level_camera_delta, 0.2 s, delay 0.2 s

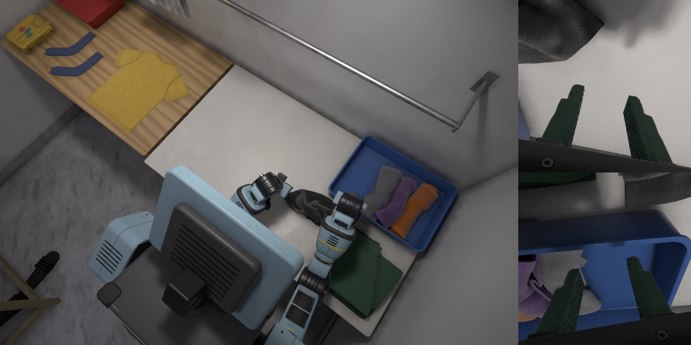R 303 1137 294, 25 92 29, -85 7 52, 43. L 46 1154 379, 28 90 33, -79 2 61, 40. Base. Camera 1267, -4 94 35, 100 5 0

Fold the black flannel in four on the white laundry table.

R444511494503496507495 L500518463496473506500 B500500500
